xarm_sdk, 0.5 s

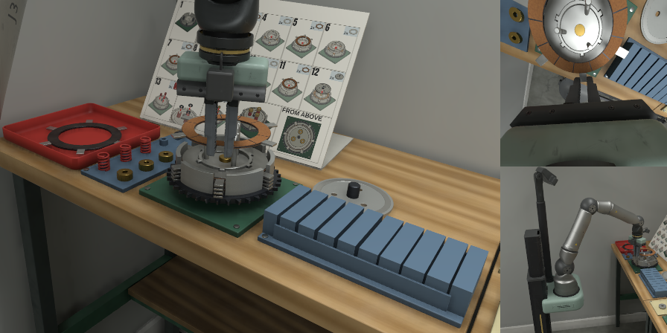R 520 135 109, 0 -1 -100, 50 -87 0, 12. Camera 23 -224 372, 77 48 -43, 55 -83 7
arm.set_servo_cartesian([519.8, 134.8, 109.4, 179.8, 0.4, 30.1])
arm.set_gripper_position(94)

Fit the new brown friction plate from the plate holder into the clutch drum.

arm.set_servo_cartesian([518.9, 133.8, 78.5, 179.9, -0.1, 30.0])
arm.set_gripper_position(1)
